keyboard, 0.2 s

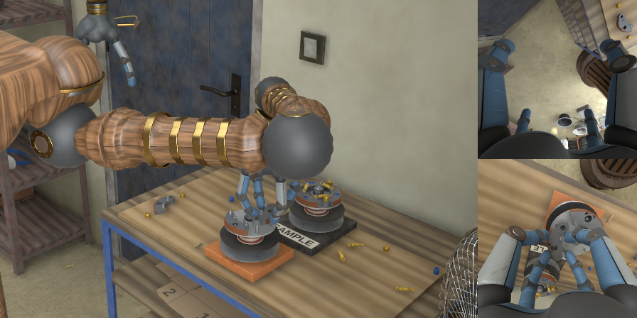R 86 746 1295, 0 100 0, -36 0 93, 49, tips 0 -34 180, 29 1 178, 1 35 179, -31 0 178. L -386 587 1787, 0 100 0, 87 0 -50, 195, tips 0 110 179, 110 0 179, 0 -110 179, -110 0 179. Camera 900, 1 43 90, 100 -2 0

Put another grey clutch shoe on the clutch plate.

R> f5 x15
